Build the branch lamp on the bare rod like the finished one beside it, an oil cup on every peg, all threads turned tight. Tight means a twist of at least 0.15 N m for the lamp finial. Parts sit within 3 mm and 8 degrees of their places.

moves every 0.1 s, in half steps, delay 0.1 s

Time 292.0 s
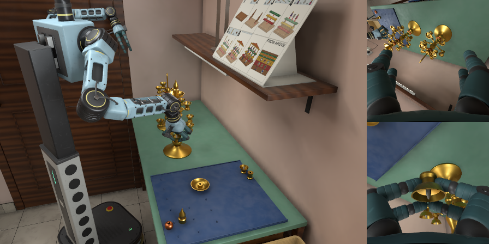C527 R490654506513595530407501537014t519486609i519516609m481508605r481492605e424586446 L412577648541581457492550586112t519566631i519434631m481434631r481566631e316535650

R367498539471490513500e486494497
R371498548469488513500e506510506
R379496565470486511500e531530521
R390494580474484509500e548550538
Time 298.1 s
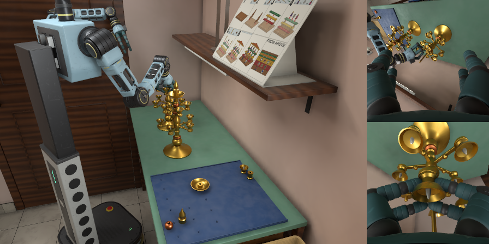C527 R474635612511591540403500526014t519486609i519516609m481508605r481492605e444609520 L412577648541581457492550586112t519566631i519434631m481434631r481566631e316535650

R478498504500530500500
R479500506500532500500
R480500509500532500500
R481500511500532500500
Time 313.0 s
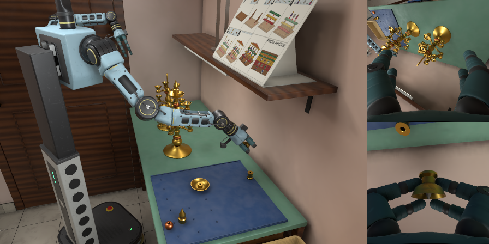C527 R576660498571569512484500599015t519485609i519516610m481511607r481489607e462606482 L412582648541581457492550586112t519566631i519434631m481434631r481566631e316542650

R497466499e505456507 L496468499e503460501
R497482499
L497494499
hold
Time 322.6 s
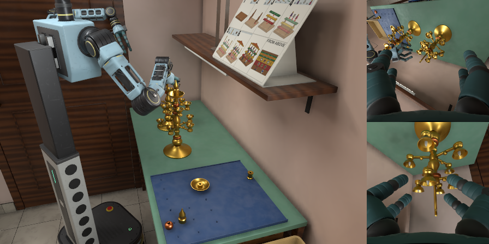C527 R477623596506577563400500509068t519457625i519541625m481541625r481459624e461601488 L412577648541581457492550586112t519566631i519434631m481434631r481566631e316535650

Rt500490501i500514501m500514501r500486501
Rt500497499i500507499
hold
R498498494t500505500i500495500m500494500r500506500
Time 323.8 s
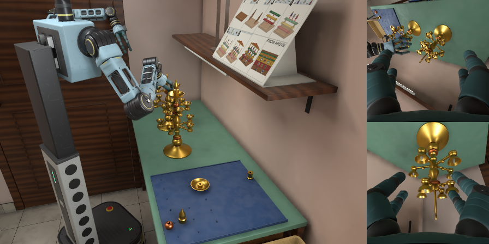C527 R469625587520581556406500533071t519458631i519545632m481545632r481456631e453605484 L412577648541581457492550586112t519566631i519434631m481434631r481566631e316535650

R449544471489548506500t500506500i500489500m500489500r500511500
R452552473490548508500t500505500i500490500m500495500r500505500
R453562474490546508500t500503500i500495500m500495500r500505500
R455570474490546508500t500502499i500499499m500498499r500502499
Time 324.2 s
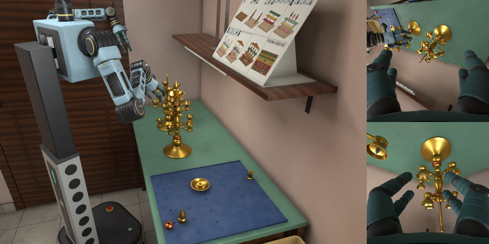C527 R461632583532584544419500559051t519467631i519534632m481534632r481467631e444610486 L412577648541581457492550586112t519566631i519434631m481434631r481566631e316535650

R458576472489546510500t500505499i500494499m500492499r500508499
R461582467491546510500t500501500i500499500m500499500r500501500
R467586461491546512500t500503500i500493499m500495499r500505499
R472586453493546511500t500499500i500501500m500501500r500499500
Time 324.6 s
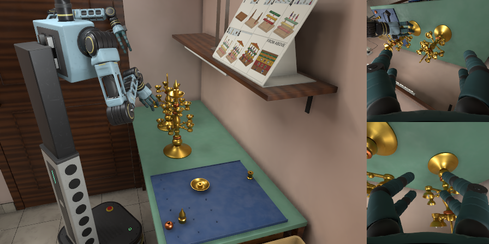C527 R454645578537588529438500579042t519471631i519530631m481529631r481471631e433613487 L412577648541581457492550586112t519566631i519434631m481434631r481566631e316535650

R478580444493548511500t500499500i500501500r500499500
R485574433495548510500i500502500
R491564422496548508500
R495558410498548507500
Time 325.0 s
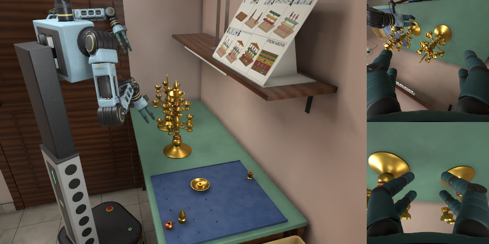C527 R449659569538591515462500593043t519471631i519530631m481529631r481471631e425614484 L412577648541581457492550586112t519566631i519434631m481434631r481566631e316535650

R500546400498548507500
R505538394499548504500
R509530388499548504500
R511524383499548503500
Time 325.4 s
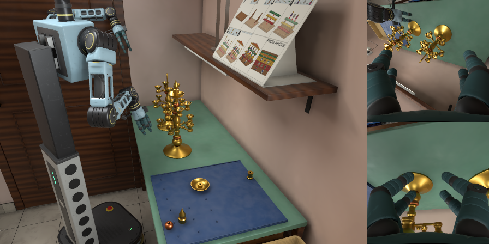C527 R449668553536593504490500600043t519470631i519530631m481530631r481471631e418611475 L412577648541581457492550586112t519566631i519434631m481434631r481566631e316535650

R514518380499548503500
R516514378498548501500e464458441
R520510378500548500500
R522504377500548500500
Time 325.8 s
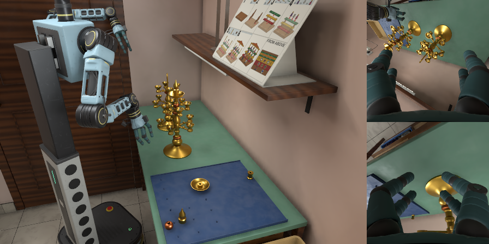C527 R451672533534594494519500598043t519470631i519530631m481530631r481471631e413604464 L412577648541581457492550586112t519566631i519434631m481434631r481566631e316535650

R526500376499548498500
R528496377497548499500
R533492378497550499500
R534490382497550499500
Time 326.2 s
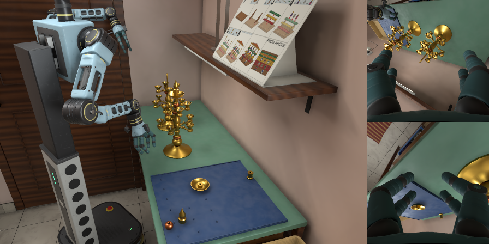C527 R455673512531594485546500589043t519470631i519530631m481530631r481470631e408595455 L412577648541581457492550586112t519566631i519434631m481434631r481566631e316535650

R539486384497550497500
R541484388497548497500
R544480391497548497500
R545478395497548497500
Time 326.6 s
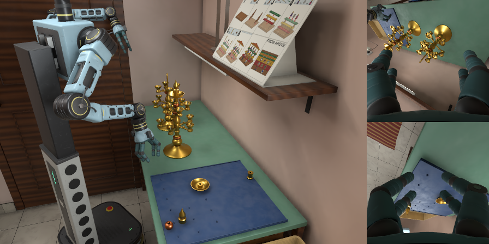C527 R461670492526593475569500572043t519470631i519530631m481530631r481470631e404589450 L412577648541581457492550586112t519566631i519434631m481434631r481566631e316535650

R548478398497548497500
R549478400495548498500
R550478403495548498500
R550480408495548498500
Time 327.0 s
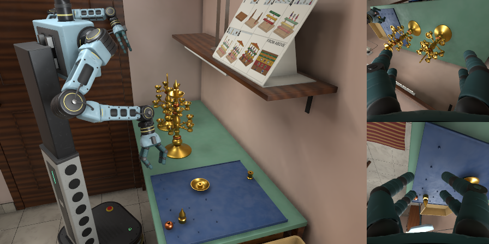C527 R469667474519593468587500550043t519470631i519530631m481530631r481470631e402587450 L412577648541581457492550586112t519566631i519434631m481434631r481566631e316535650

R547482411495548498500
R546484415495548498500
R543488419495548498500e538518505
R541490419496548499500
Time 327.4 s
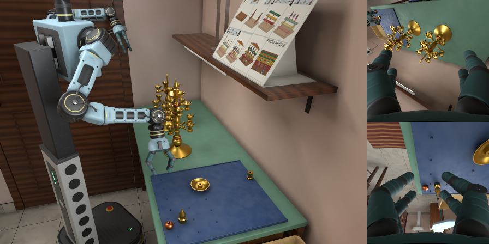C527 R477664459509592461597500523043t519470631i519530631m481530631r481470631e405590451 L412577648541581457492550586112t519566631i519434631m481434631r481566631e316535650

R537496421496548499500
R534500424496548499500
R529506428494548500500
R526510429494548500500
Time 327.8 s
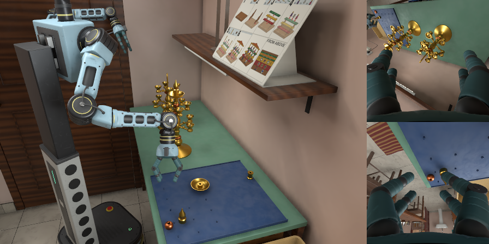C527 R484663445497591458600500494043t519470631i519530631m481530631r481470631e413593452 L412577648541581457492550586112t519566631i519434631m481434631r481566631e316535650

R522514431494548500500
R519518429496548499500
R516524431496548501500
R513530429496548501500
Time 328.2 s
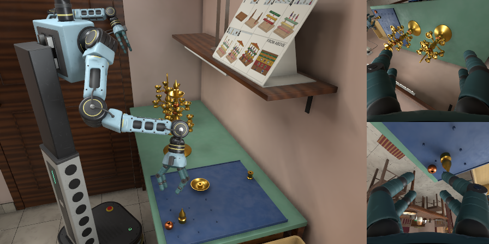C527 R488665433485590458594500466043t519470631i519530631m481530631r481470631e422596454 L412577648541581457492550586112t519566631i519434631m481434631r481566631e316535650

R505540432496544501500
R502546435496540501500
R496548446497530499500
R492544460497518499500
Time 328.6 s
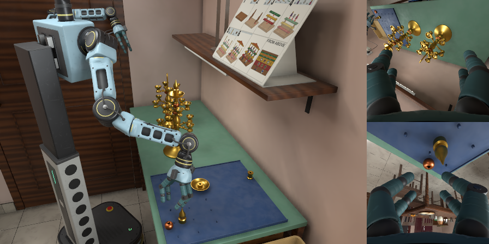C527 R489671421472589463581501441043t519470631i519530631m481530631r481470631e434597457 L412577648541581457492550586112t519566631i519434631m481434631r481566631e316535650

R491530476497508499500
hold
hold
hold
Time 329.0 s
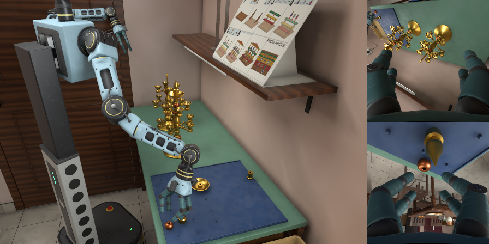C527 R488677416469588465575500434043t519470631i519530631m481530631r481470631e439597459 L412577648541581457492550586112t519566631i519434631m481434631r481566631e316535650

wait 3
R498500501
hold
hold
R490510501
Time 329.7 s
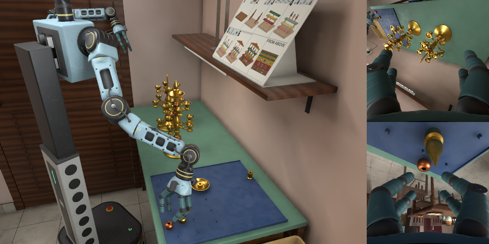C527 R488677416469588464576500435043t519470631i519530631m481530631r481470631e439597459 L412577648541581457492550586112t519566631i519434631m481434631r481566631e316535650

R483522500
R477536495
R476542492
R478544487
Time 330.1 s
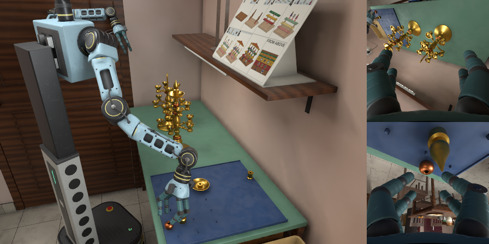C527 R486680416469588464576500435043t519470631i519530631m481530631r481470631e439598460 L412577648541581457492550586112t519566631i519434631m481434631r481566631e316535650

R482540485
R486532486
R490524491
hold
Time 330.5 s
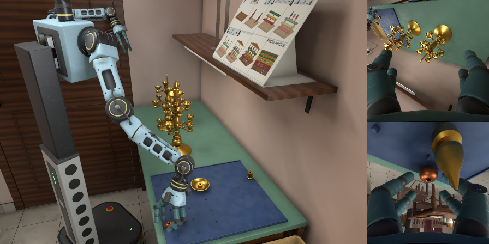C527 R483688414469588464576500435043t519470631i519530631m481530631r481470631e441599462 L412577648541581457492550586112t519566631i519434631m481434631r481566631e316535650

R497506497
hold
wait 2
Rt500506500i500494500m500494500r500506500
R500500500500498500500t500512500i500488500m500488500r500512500
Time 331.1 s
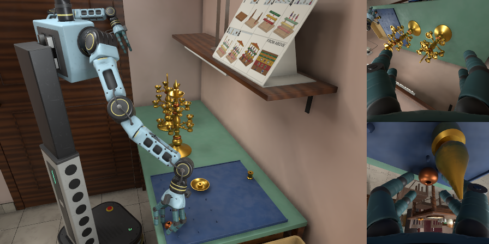C527 R483690413469588464576500435043t519470631i519530631m481530631r481470631e443599462 L412577648541581457492550586112t519566631i519434631m481434631r481566631e316535650

hold
R500500500500496500500t500512500i500488500m500488500r500512500
Rt500501499i500496499m500498499r500502499
Rt500506497i500488496m500493497r500507497
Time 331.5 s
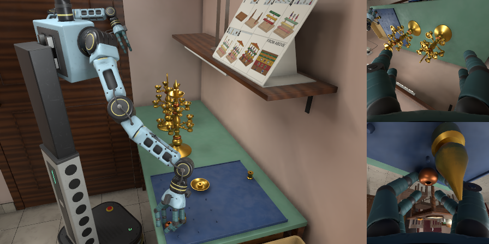C527 R483690413470588464576500436028t519479632i519523632m481519631r481481631e443599462 L412577648541581457492550586112t519566631i519434631m481434631r481566631e316535650

R499500498t500510495i500481492m500488494r500512494
Rt500512495i500481492m500487494r500513494
Rt500515495i500480492m500488495r500512495
R497494499
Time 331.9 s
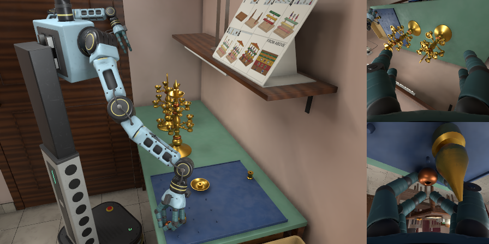C527 R483690413470588464577500436026t519479630i519521631m481509627r481492627e443599463 L412577648541581457492550586112t519566631i519434631m481434631r481566631e316535650

R498476501t500514496i500480493m500495499r500505499
R495454504500498500500r500504499
R494434519500490500500
R488428536500480500500
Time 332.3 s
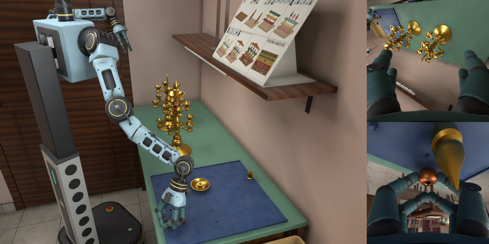C527 R483687414470588464577500436025t519480630i519521631m481506626r481494626e440599461 L412577648541581457492550586112t519566631i519434631m481434631r481566631e316535650

R480434558498468501500
R474446575496460501500
R472460587497454503500
R471472591499452503500
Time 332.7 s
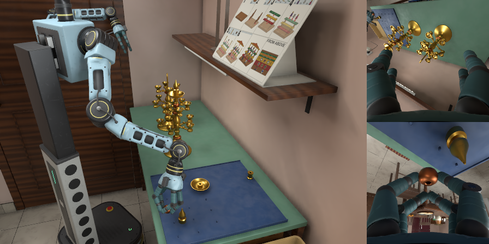C527 R481675422476588458586499450025t519480631i519521631m481506627r481494627e424598456 L412577648541581457492550586112t519566631i519434631m481434631r481566631e316535650

R470480594499452503500e438484488
R470484594498452501500
R470486596498452501500
R470488596501452502500
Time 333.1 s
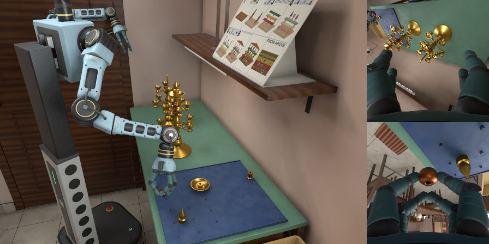C527 R477671437489587451597499476025t519480631i519521631m481506627r481494627e412596454 L412577648541581457492550586112t519566631i519434631m481434631r481566631e316535650

R471488597501452502500
R471488597501452502500
R472486599502450499500
R472484599502450499500
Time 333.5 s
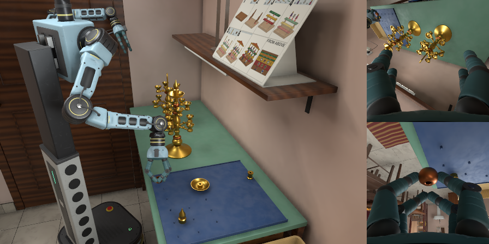C527 R472669454502586449600500505025t519480631i519521631m481506627r481494627e406593453 L412577648541581457492550586112t519566631i519434631m481434631r481566631e316535650

R470482600503450501500
R468482601503452501500
R469482603503452503500e507492491
R469480603503452503500e514496493
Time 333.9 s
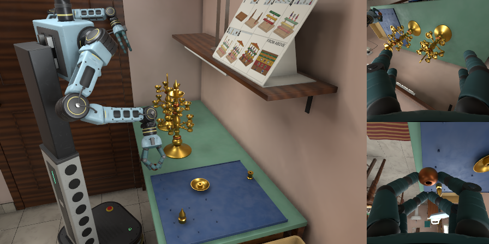C527 R468666471517586453594500533025t519480631i519521631m481506627r481494627e403591452 L412577648541581457492550586112t519566631i519434631m481434631r481566631e316535650

R471480602505452502500e521500494
R471478604505452502500
R471478604505452502500
R469478604506450504500
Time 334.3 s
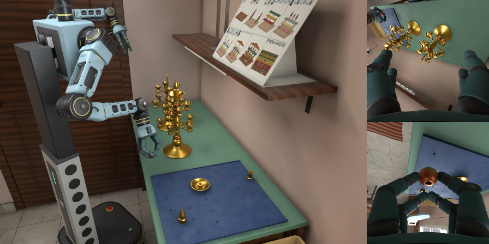C527 R463662489528588461581500559025t519480631i519521631m481506627r481494627e406591451 L412577648541581457492550586112t519566631i519434631m481434631r481566631e316535650

R469480603504450505500
R469480603505450507500
R470482600505452507500
R472484599505452507500
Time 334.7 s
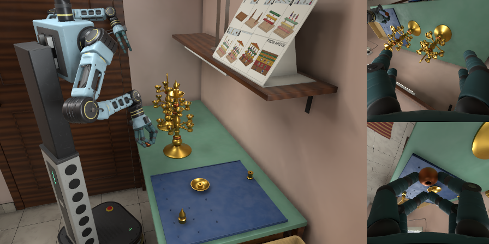C527 R458659508536589472561500580025t519480631i519521631m481506627r481494627e411595453 L412577648541581457492550586112t519566631i519434631m481434631r481566631e316535650

R471488597505452507500
R473488597505452507500
R473488597505452507500
R477488595503450508500
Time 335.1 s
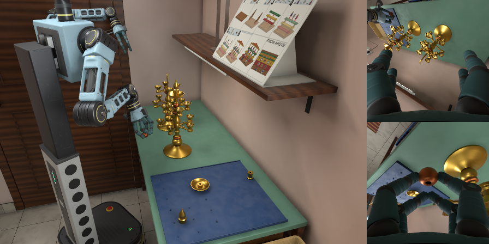C527 R454656525539591485536500593025t519480631i519521631m481506627r481494627e416600459 L412577648541581457492550586112t519566631i519434631m481434631r481566631e316535650

R479486597502450506500
R486484596501450504500
R493476598501452502500
R500468600501452497500
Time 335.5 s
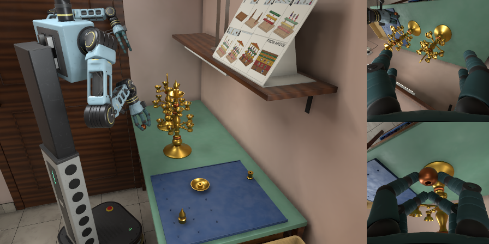C527 R450654542539592496508501600025t519480631i519521631m481506627r481494627e421607468 L412577648541581457492550586112t519566631i519434631m481434631r481566631e316535650

R509456601502452495500
R517446602503452490500
R528434602504452488500t500513496i500479492
R536426600505452485500
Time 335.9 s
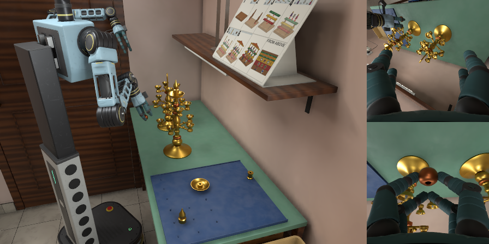C527 R451648560540591508479501598025t519480631i519521631m481506627r481494627e428612480 L412577648541581457492550586112t519566631i519434631m481434631r481566631e316535650

R541418598508454487500
R545412596509454488500
R546408594507454491500
R548406591506452494500
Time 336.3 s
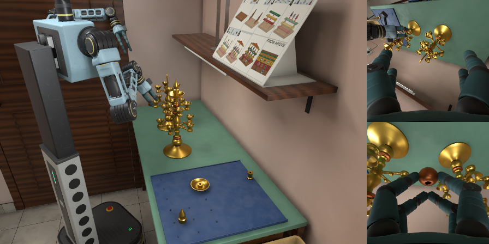C527 R458634578543587522453501589025t519480631i519521631m481506627r481494627e438613494 L412577648541581457492550586112t519566631i519434631m481434631r481566631e316535650

R547406589503450497500
R544406588502450499500
R542410587501450502500
R540412588499452503500
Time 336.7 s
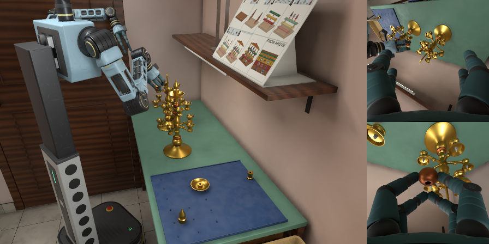C527 R466619594537586535430501571025t519480631i519521631m481506627r481494627e448610509 L412577648541581457492550586112t519566631i519434631m481434631r481566631e316535650

R541416591497452503500
R538422595497454503500
R531442593497460503500
R522462586497468503500
